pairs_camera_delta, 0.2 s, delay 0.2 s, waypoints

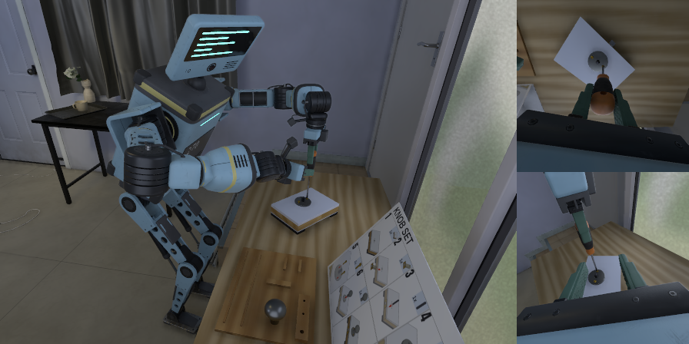R 145 -6 984, 61 4 79, 76 25 -60, 52. L 195 -49 1095, -2 89 45, 42 -40 81, 32. Base. Camera 692, 3 -88 -47

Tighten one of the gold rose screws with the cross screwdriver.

R: position x=+0 y=+0 z=+0 rotation rx=-0.5 ry=-0.5 rz=-0.3 | L: position x=+0 y=-6 z=-4 rotation rx=+0.5 ry=-21.8 rz=-10.8 grip=-32 | base forward=+0 left=+0 turn_left=+0.0
